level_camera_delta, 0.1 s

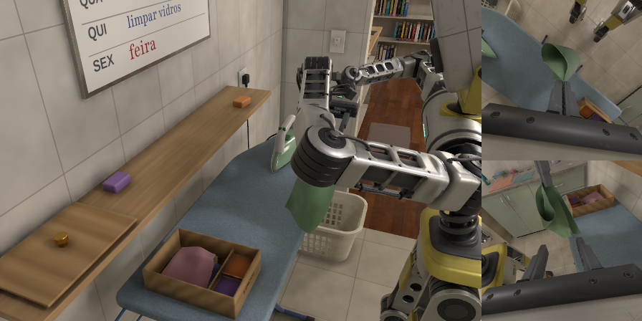R 255 510 1062, -40 48 -78, -89 0 45, 50. L 181 476 892, 8 99 14, 4 14 -99, 2. Base. Camera 1653, -1 50 87, 100 2 0

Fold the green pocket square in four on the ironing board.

R498499480499492501500 L500500500500500500501
